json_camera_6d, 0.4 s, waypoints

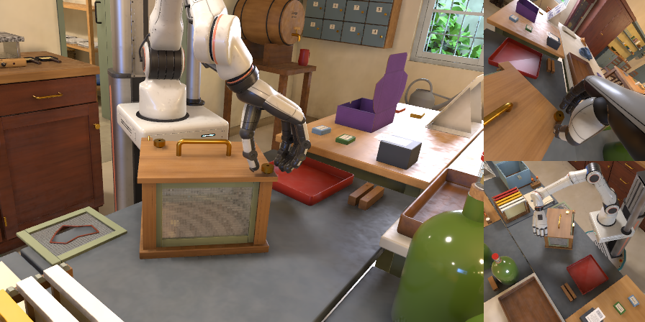R 57 0 879, -6 93 37, 92 -10 38, 41, tips 21 35 177, 29 98 178, 5 97 178, -18 96 172, -39 99 155. Base. Camera 1282, 8 -92 -38
{"arm": {"position": [0.057, 0.000, 0.879], "rotation": [-0.393, -0.358, 0.847, 0.918, -0.097, 0.384], "gripper": 0.041, "thumb": [0.021, 0.035, 0.177], "index": [0.029, 0.098, 0.178], "middle": [0.005, 0.097, 0.178], "ring": [-0.018, 0.096, 0.172], "little": [-0.039, 0.099, 0.155]}, "base": [0.000, 0.000, 0.000]}

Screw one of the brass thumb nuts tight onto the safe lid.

{"arm": {"position": [0.056, 0.004, 0.879], "rotation": [-0.841, -0.260, 0.474, 0.537, -0.299, 0.789], "gripper": 0.019, "thumb": [0.021, 0.045, 0.176], "index": [0.029, 0.089, 0.177], "middle": [0.005, 0.089, 0.177], "ring": [-0.018, 0.090, 0.172], "little": [-0.040, 0.092, 0.155]}, "base": [0.000, 0.000, 0.000]}
